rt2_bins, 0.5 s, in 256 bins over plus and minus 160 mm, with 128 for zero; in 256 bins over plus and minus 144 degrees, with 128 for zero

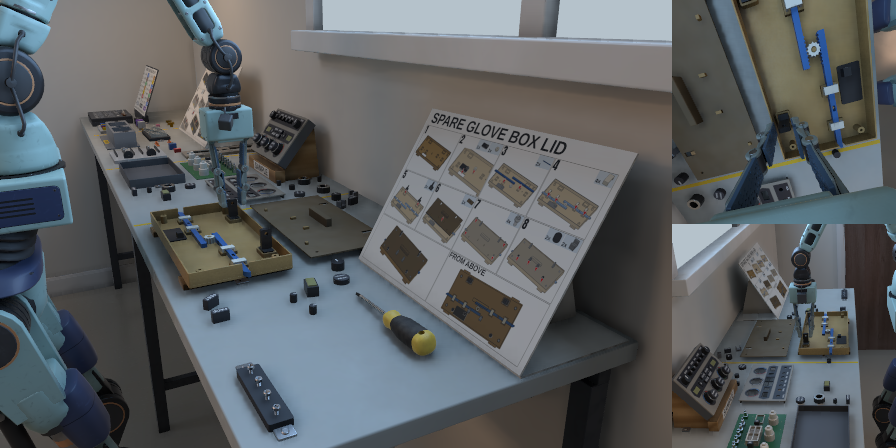R 411 54 72, 0 0 -100, -100 2 0, 28. Base. Camera 87 -1110 422, 41 85 -33, 90 -44 -1

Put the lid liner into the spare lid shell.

0 188 97 149 128 128 128 209 128 128 128
